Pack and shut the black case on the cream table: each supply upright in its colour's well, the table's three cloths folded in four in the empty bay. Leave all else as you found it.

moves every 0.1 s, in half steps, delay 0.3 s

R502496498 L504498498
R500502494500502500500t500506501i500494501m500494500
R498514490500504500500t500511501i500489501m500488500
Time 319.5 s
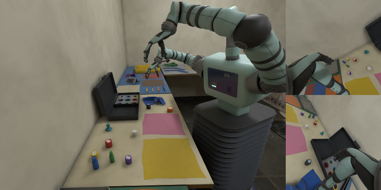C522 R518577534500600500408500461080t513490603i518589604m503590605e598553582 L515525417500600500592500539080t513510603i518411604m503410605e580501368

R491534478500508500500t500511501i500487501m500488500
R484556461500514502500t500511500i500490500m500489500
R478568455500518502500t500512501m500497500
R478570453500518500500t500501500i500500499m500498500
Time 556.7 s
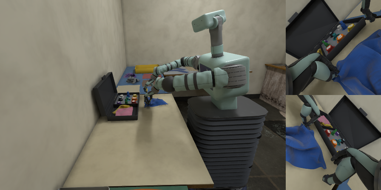C522 R511622574500600500406500467044t512511604i518568605m504568605e599564611 L508629525500600504600500495000t510464603i518464603m503458604e537566450

L501496474498498500500
L501496484498498500500
L502496492498498500500
hold
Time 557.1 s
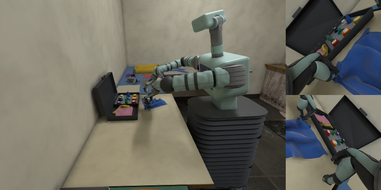C522 R511622574500600500406500467044t512511604i518568605m504568605e599564611 L507628516500600501600500498000t510464603i518464603m503458604e534564443

hold
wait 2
R498498490500502500500 L502498498500502500500
R495500480500506500500 L502498498500506500500
R491504466500510500500 L502496498500510500500
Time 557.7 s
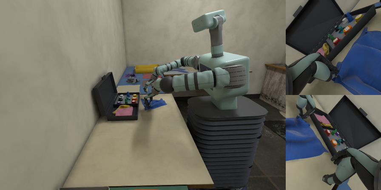C522 R511622574500600500406500467044t512511604i518568605m504568605e599564611 L507628515500600500600500499000t510464603i518464603m503458604e533563442

R486508451500514500500 L500496498500514500500
R482508445500516502500 L500496496500516500500
R482508443500518502500 L502496496500516500500
R484510445500518500500 L502496498500516502500m501513492
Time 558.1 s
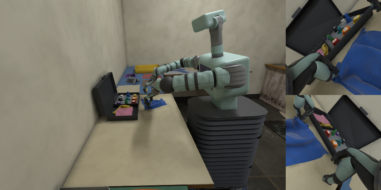C522 R510623570500600500404500471044t512511604i518568605m504568605e597567610 L508628515500600500600500494000t510464603i518464603m503458604e533563441

R486514447500516500500 L502498498500516500500
R490522462500514500500 L502498498502516500500
R495530478500512500500 L502496498502514500500
R498524490 L502496498500510500500
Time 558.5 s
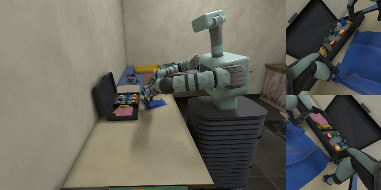C522 R506625558500600500401500484044t512511604i518568605m504568605e589578605 L507628514500600500598500482000t510463603i518464603m503457605e532563438

R502514496
R502506498 L502496498500502500500i496523484
L502496498
hold
